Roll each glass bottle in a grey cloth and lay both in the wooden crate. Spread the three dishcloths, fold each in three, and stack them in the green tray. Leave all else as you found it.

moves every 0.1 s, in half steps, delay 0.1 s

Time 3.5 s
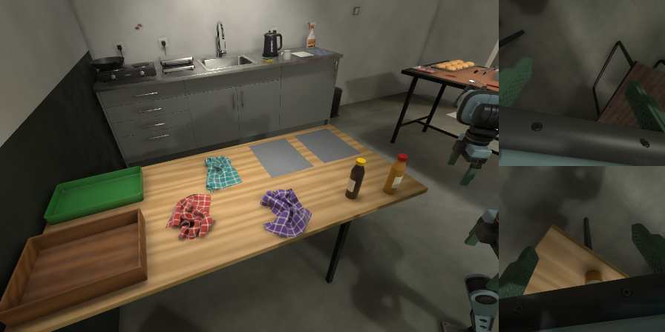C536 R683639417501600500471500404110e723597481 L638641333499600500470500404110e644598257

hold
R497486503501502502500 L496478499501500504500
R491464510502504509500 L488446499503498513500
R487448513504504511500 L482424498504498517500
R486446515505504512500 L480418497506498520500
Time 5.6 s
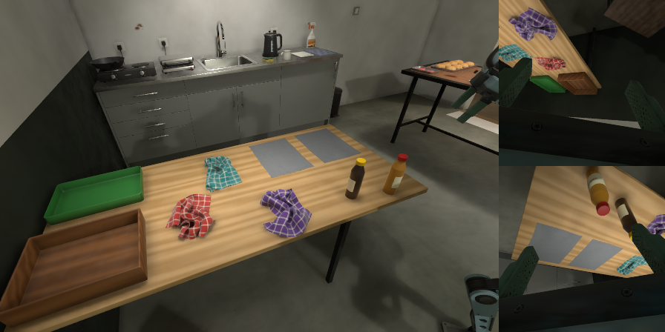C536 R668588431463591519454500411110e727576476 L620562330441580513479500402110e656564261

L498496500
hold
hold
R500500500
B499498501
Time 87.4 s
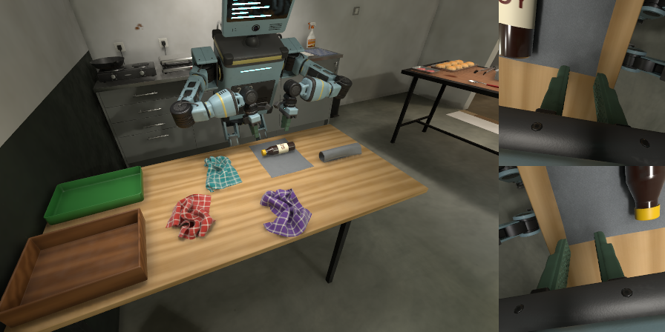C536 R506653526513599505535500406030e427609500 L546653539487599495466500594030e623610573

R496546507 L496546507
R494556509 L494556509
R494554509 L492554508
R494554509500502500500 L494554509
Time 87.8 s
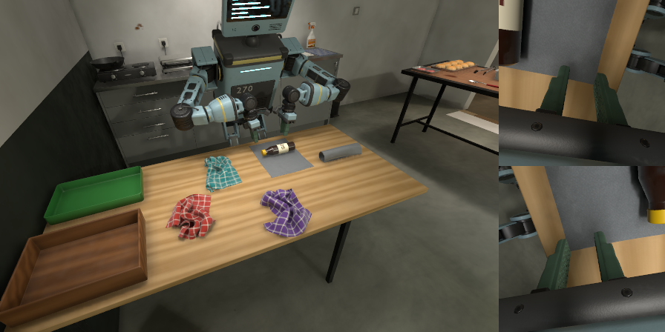C536 R505662528512599505535500406030e425613502 L544662541487599496466500594030e622614575

R496552509 L494550507
R497532505 L497532505
hold
hold
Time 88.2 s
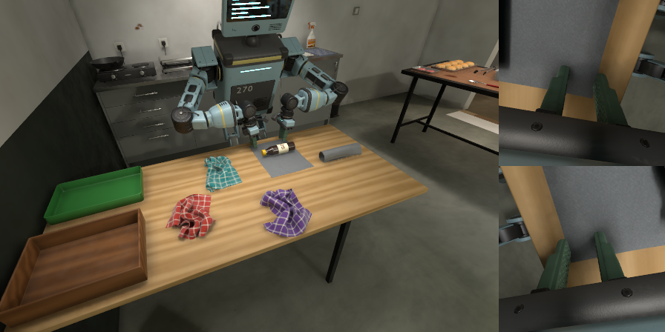C536 R505671529513599505534501406030e424618504 L543671542487599495466500594030e621619577

hold
R500502500 L500500500
R500504500 L500502500
R502506500 L500504500
R502504500 L500506500
R500504500 L498506500
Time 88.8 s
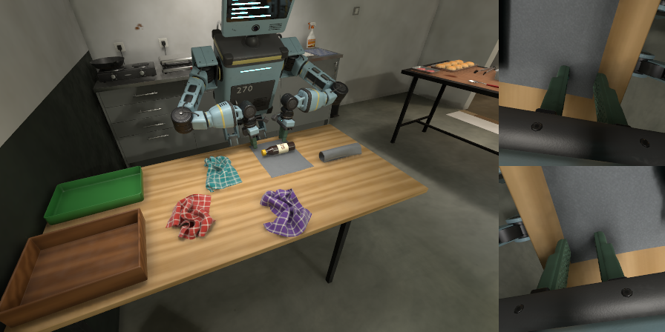C536 R505671529513599505534501406030e424619504 L543671542487599495466500594030e621620578

R500506500 L498506500
R500506498498500500495 L500506498500500500495
R501506496 L501506496
R503506495500500500490 L501506494500500500490
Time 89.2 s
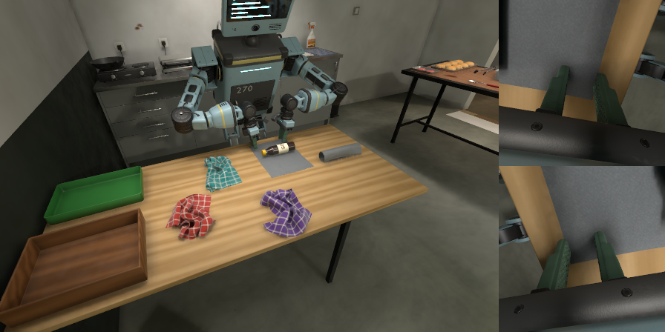C536 R505671529513599505535500406030e424619505 L543672542487599495466500594029e621620578

R503504495 L501504494
R501504494500500500495 L503504495500500500496
R502506492 L504504493
R502504492500500500495 L504504493500500500495
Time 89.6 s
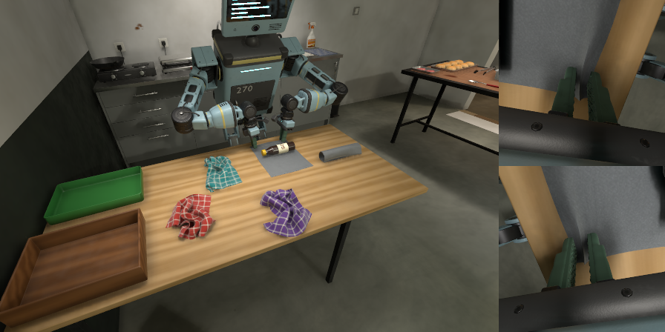C536 R505671528513599505535500406015e424619504 L544672541487599495466500594015e621620577

R502504492
R502506492500500500497 L501506494500500500497
R502506492 L504504493
R502506492500500500495 L504504493500500500495
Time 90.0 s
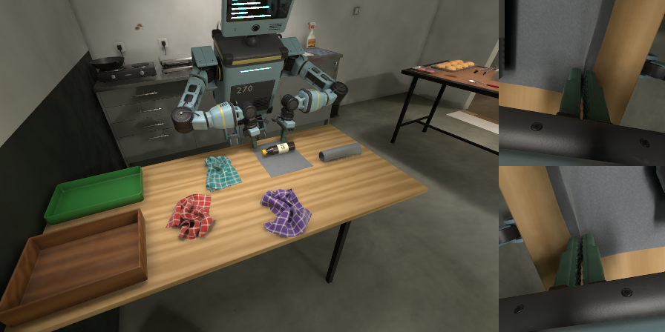C536 R506671527513599505535500406005e424618504 L544672540487599495466500594005e621620577

R502504492 L504506493
hold
hold
R500506498 L500504498
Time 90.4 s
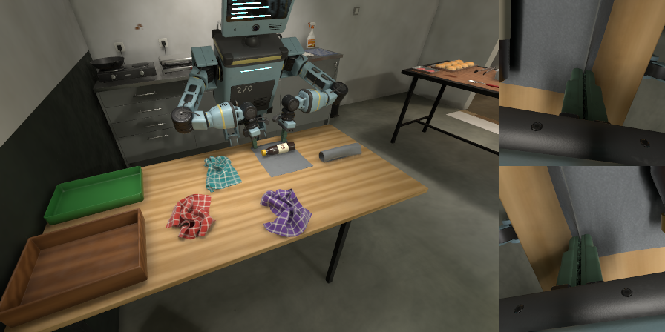C536 R506671526513599505535500406002e424618504 L544672539487599495466500594002e621619577

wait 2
R501494496 L501494496
R503482497 L503484495
R503474497500502498500 L501476494
R503474497 L501474496
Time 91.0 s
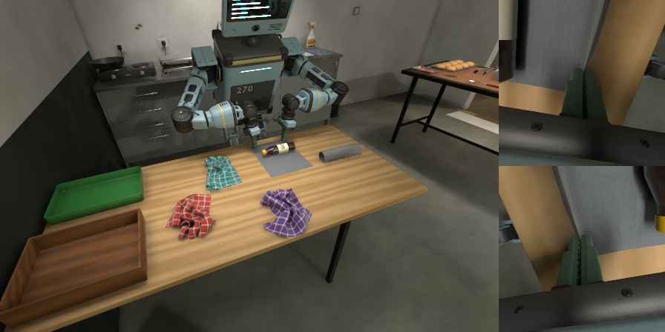C536 R506669525513599505535500406002e424617504 L545669538487599495466500594002e621619577

R501474494 L501474494502498500500
R504476493504500501500 L502476492504498501500
R504478491505500503500 L502478490506500501500
R504478491505500503500 L504476491506502501500
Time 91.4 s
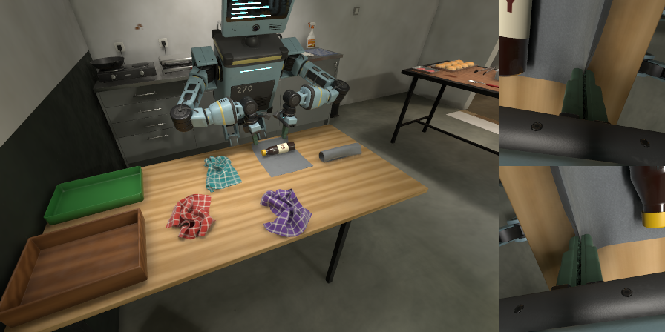C536 R507664524513599507534502406002e424615503 L545664537486599497465498594002e621616575

R505476489506500501500 L505476487506500501500
R506476483508500502500 L506478483508500502500
R507478481507500504500 L507478481509500504500
R507480481509500504500 L507478481509500504500
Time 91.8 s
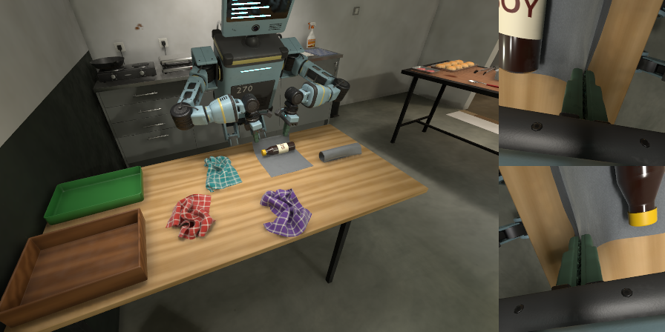C536 R508659521511599511534507406002e426612501 L546659534485599502466493594002e621613573

R507482481510500502500 L507482481507500504500
R507484479508500502500 L507486479508500502500
R507486479507500504500 L509488480510500502500
R507488479509500504500 L509488480509500504500
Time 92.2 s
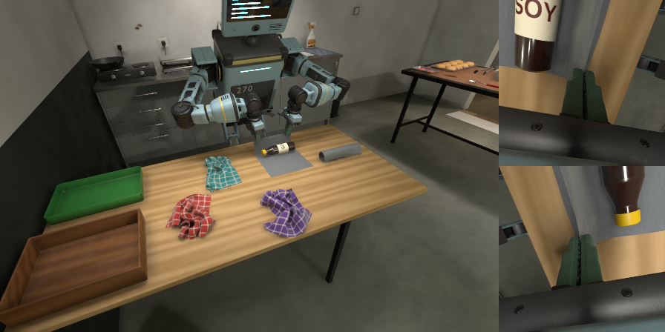C536 R509655517509598518534514407002e428610500 L548655530483598509466486593002e620611570

R509490480510500502500 L507490479509500504500
R509494480510500502500 L507494479509500504500
R507496479512500503500 L507496479511500505500
R507496479511500505500 L507496479511500505500
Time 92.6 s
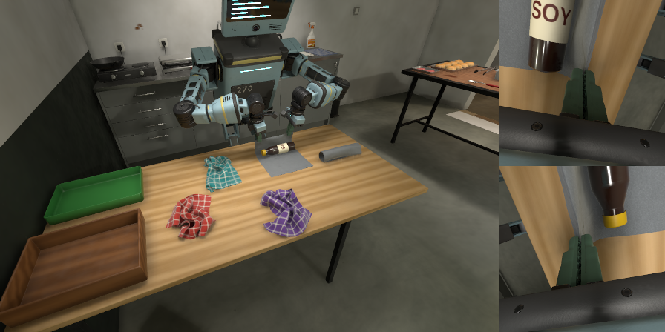C536 R511653512506597525533522408002e431609499 L549653525479597516466478592002e618610568

R507500479511500505500 L508500477511500505500
R507504479513500505500 L509504478512500503500
R507506479513500505500 L509506478514500503500
R507506479511500505500 L507506479513500505500
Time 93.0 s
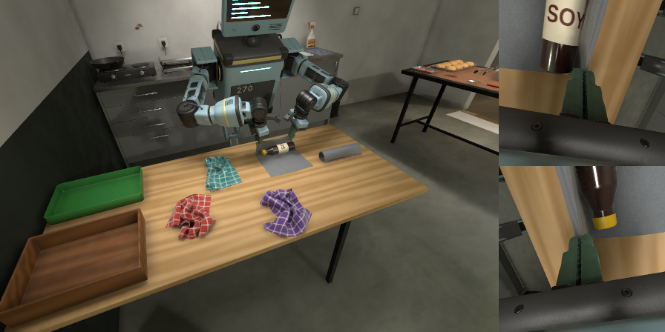C536 R513653508503594534532531411002e434609499 L551653520477594524467469589002e616610565

R507508481511500505500 L506508483513500505500
R506508485514500503500 L505510487511500505500
R503510486514500503500 L505510487511500505500
R505510489513500505500 L505510487513498505500
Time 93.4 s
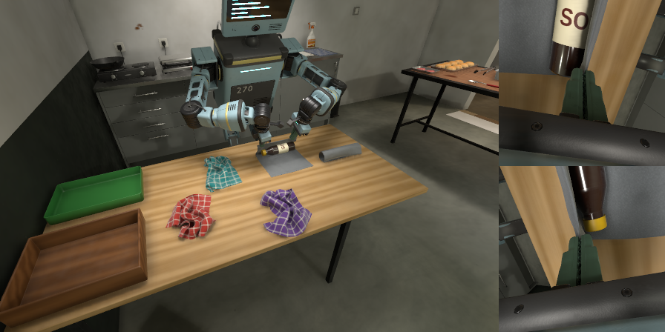C536 R514655504500590543531541414002e439609499 L553655517473590533469459586002e612610562

R505510489511500505500 L503510488512500503500
R504510491509500504500 L502510490510500502500
R502510492507500504500 L502508492507500504500
R502508492507500504500 L504508493507500504500
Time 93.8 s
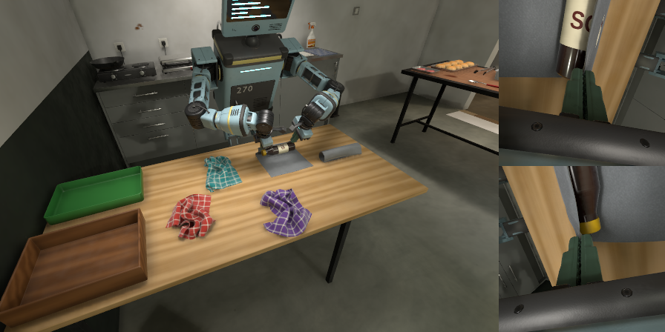C536 R515657501496586550530549418002e444610499 L553658514470586541470451582002e608611559

R502506490506500501500 L504506491506500501500
R502504490504500501500 L505504489506500501500
R503504488504500501500 L503502488e492490490
R505502489504500501500 L502502490502500500500e494486490
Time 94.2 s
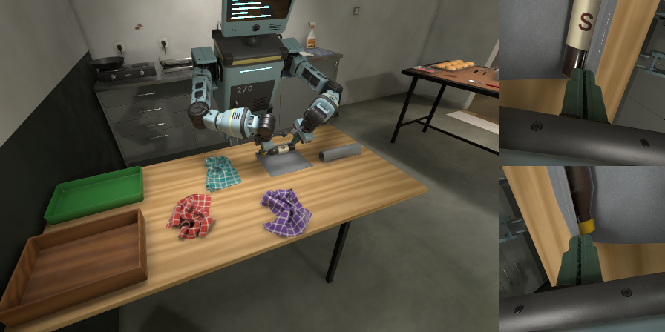C536 R516658499495584554529553420002e447611499 L554658512469584545470447579002e605611557

R504502491 L504504491502500500500e494486490
R504504491502500500500 L505504489504500501500e492488490
R502506490 L505504489504500501500e490494489
R503504488503500503500 L504504491e489498493
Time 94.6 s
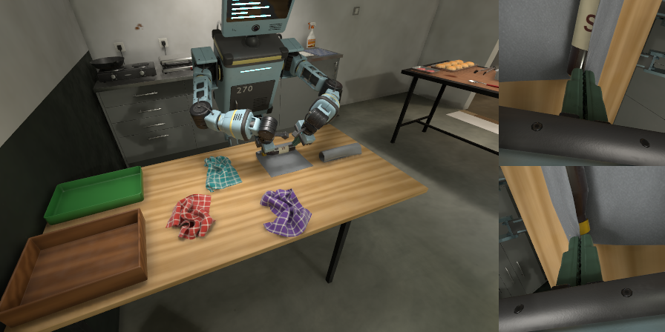C536 R516659497495583555529554421002e449611499 L555659510469583546471445578002e604608555

R505502489 L504504491502500500500e489498493
R504504491504500501500 L502504490503500503500
R502508492 L502506490
R502504490502500500500 L503504488502500500500
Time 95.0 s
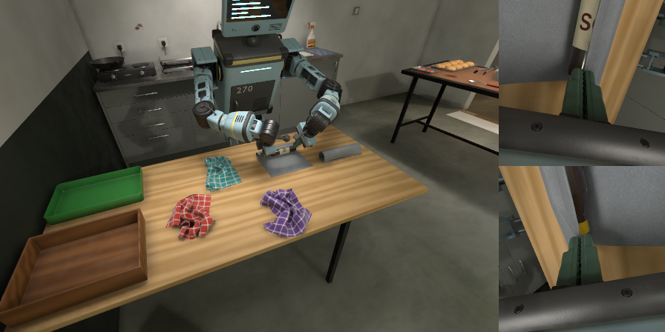C536 R517660495494582557528557423002e452610499 L556660508467581548471443577002e602608554

R504504491 L504506491
R504506491502500500500 L504506493502500500500
R502506490 L504506493
R502506492502500500500 L504506491502500500500
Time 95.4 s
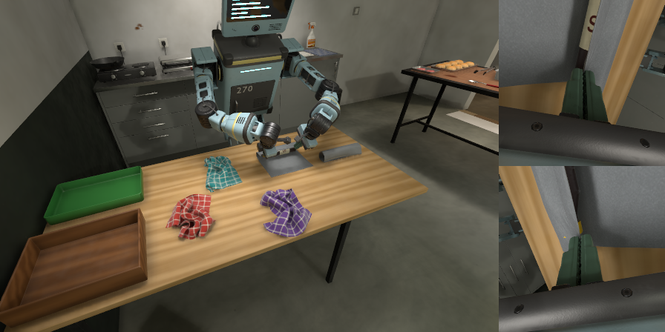C536 R518661493494581559528558423002e455610500 L557661506467581549471442576002e599608552

R502506492 L502506490
R502506492501500502500 L502506492502500500500
R502508492 L504508493
R504512493 L503512495
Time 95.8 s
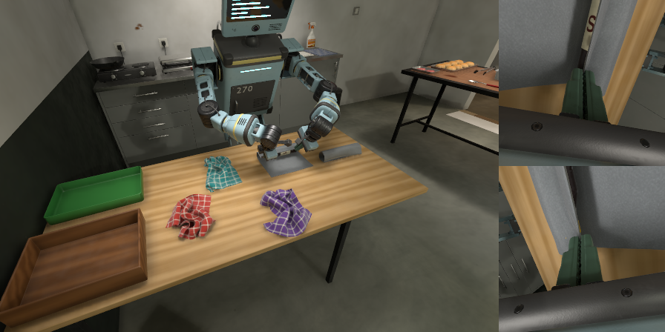C536 R518662492493580559528559424002e457610500 L557663504467580550472441576002e596608551

R503514495 L501514494
R501514494 L501516494
R501514494 L501514494
R501514494 L501514494
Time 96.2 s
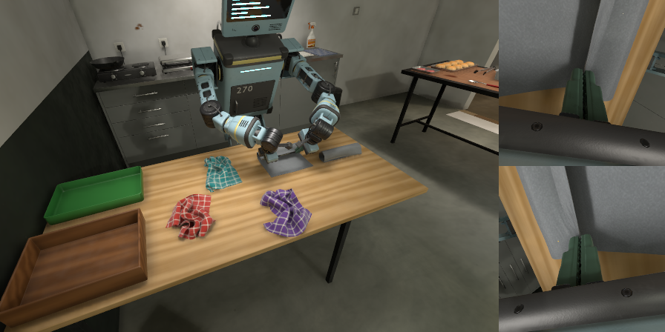C536 R519665490493580559528559424002e459611501 L558666503467580550472441576002e594609550

hold
hold
R500500500
hold
R500500500500500500520 L502500500500500500520
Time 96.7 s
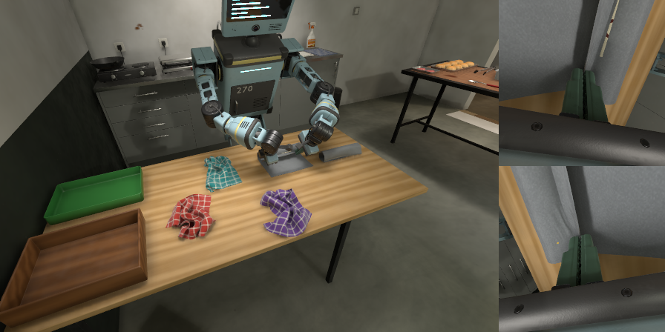C536 R519667490493580559528559424002e460611501 L558667502467580550472441576002e592609549

R501502496 L503502497
R502502492 L501504494
R504504493 L502504492
R504502493 L502502492
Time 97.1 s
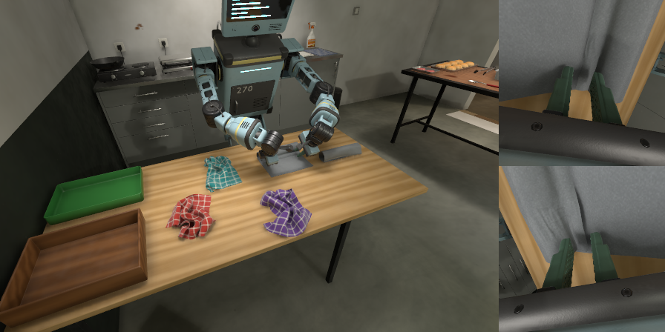C536 R519667489493580559528559424022e461611501 L558668502467580550472441576022e591609549

R504498493 L502498492
R502492492 L504492493
R502490492 L504488493
R502484492498500500500 L502484490498500500500
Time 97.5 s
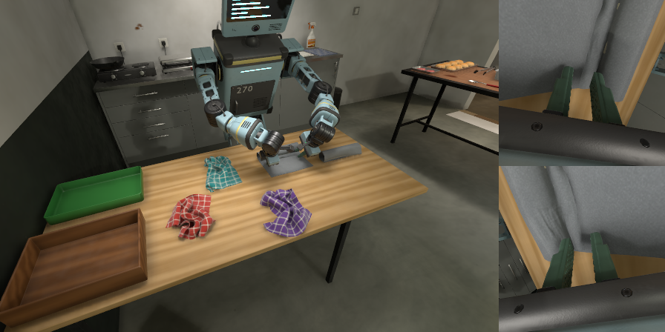C536 R520666487493580559528559424022e464610502 L559667500467580550472441576022e589608548

R505468489489500495500 L503470488488500497500
R505452487481498491538 L507454487481500493538
R506456499482490490500 L521454499480500491500
R510472517487478487500 L532466514481500493500
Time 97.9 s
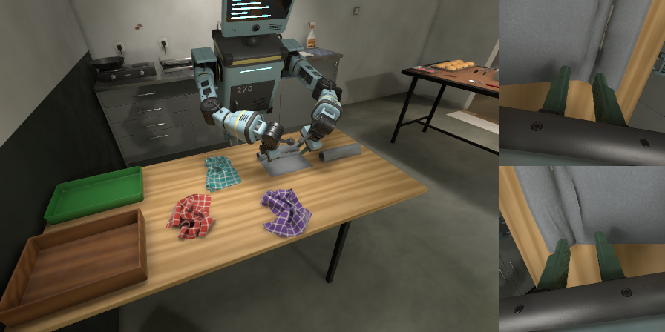C536 R521659485496586552531550419037e460606500 L560659498470586542470450581034e594605549

R513480524489472487500 L540476520483500494500
R513480522489472487500 L540474520485500494500
R511480521489472487500 L537474519485500494500
R509480523491472487500 L537474519483500494500
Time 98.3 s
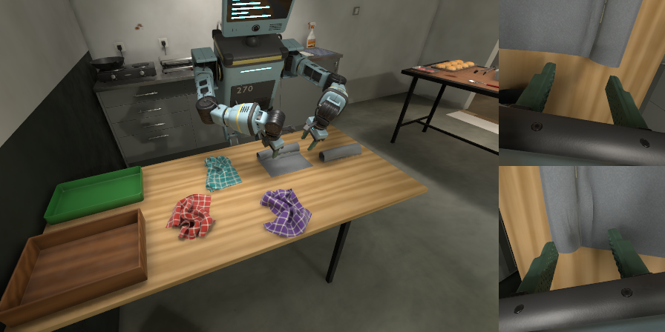C536 R524654489495590542551539423060e456605498 L568653502474592531468462587060e608602556

R511480523491472487500 L539474519485500494500
R513482524491472487500 L539476518485500494520
R511490521490470489500 L539486509489500495500
R510500517492468492500 L537494501493500494500
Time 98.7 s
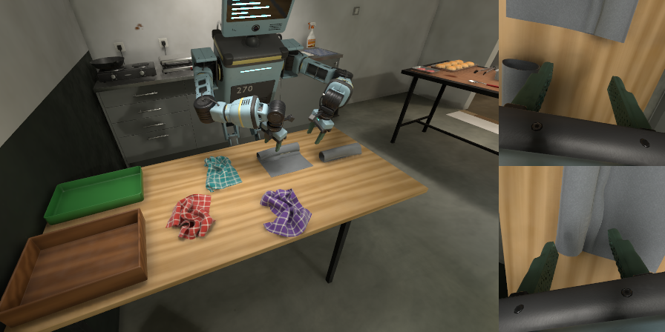C536 R526650495496594535570528434060e454603498 L577648505479596519466474591072e619599565

R513504515491468494500 L536498494496500493500
R512504517491468494500 L536500494496500493500
R512504519491466494500 L538500495495502495500
R512504517491466494500 L538500495493502494500
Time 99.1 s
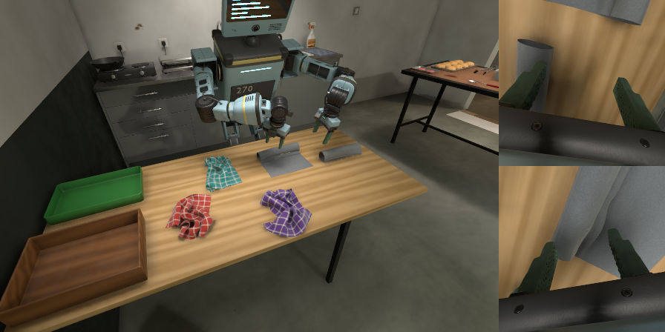C536 R528651498493596527585519452060e456603498 L585648504483597515466479592080e622597568

R512504517491466494500 L538500495494500492500
R512504517491466494500 L536500496494500492500
R512504517492468492500 L536498496494500492500
R512504517494468492500 L536498496495500495500
